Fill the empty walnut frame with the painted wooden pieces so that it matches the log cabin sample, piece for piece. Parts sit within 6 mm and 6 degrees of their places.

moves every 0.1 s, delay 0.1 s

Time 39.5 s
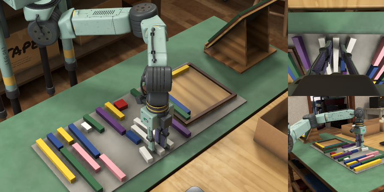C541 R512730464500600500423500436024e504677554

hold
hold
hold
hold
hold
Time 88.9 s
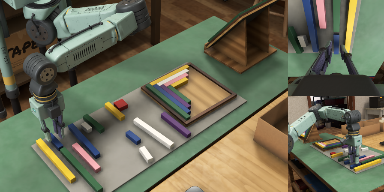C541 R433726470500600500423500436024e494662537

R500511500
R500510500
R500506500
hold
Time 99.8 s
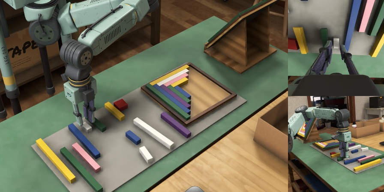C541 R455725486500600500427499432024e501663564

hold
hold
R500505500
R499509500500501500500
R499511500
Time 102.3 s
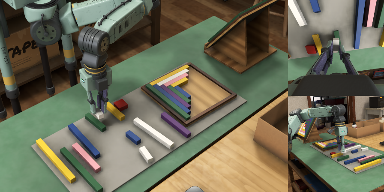C541 R468719493496600498413495452017e503669578

R537500520499521502500
R537500520500521502500
R536501520500520503500e496506522
R536500520500520503500e493494523
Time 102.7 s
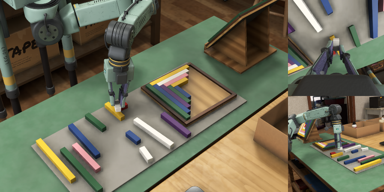C541 R485719502491600498402491482017e503678592

R536500521500521503500e492488520
R536500520500521502500e493489515
R537500520501520502500e494488511
R537500520501520503500e495489508
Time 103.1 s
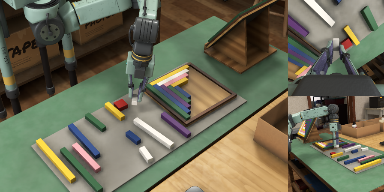C541 R498719510486599501401486508017e500674598

R536500520501520503500e497494505
R536500520501521502500e497491502
R536500520501521502500e497491501
R536500520501520502500e499491496
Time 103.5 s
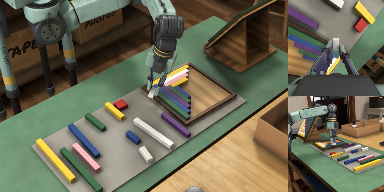C541 R513719518483598506408482536017e499671600

R536500520502520502500e499489494
R536500519502520502500e500491492
R536501520502521502500e502497492
R532504518502518501500e502497492
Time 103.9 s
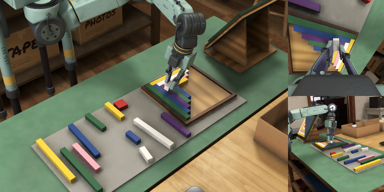C541 R528719526482597514423477560017e499667598

R528504515502516501500e500492492
R519504510501511500500e500493493
R512502506501507500500
R506502503
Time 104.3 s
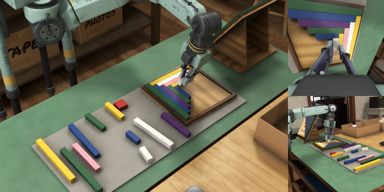C541 R540721532483597519438474574017e499666595

hold
R500500500
hold
hold
hold
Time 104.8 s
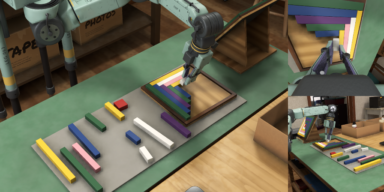C541 R541721533484597521440474576017e499666595

R500506500
R499512500
R499515500500501500500
R499513500
R499509499
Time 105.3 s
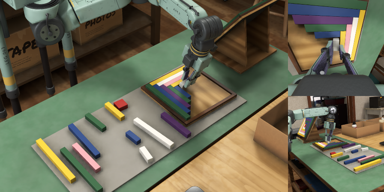C541 R541725533484596521441474576017e500668595

R498505498
R498502498
R499501499500500500510
R499500500500500500507
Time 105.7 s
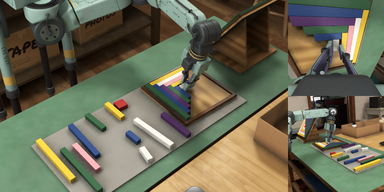C541 R540727533484597521441474576017e500669595

hold
hold
R500500501
R497500504
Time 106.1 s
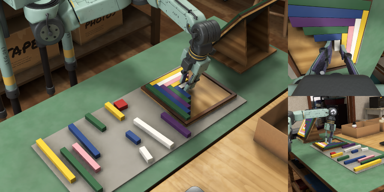C541 R540727533484597521441474576024e500669595

R495500507
R496500506
hold
R500500499e499497500
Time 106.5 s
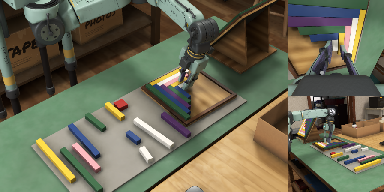C541 R539727535484597521441474576024e499669598

R502498497e500496497
R504491495e501495493
R503486493500500500519e500494493
R491487491498500499500e498493500
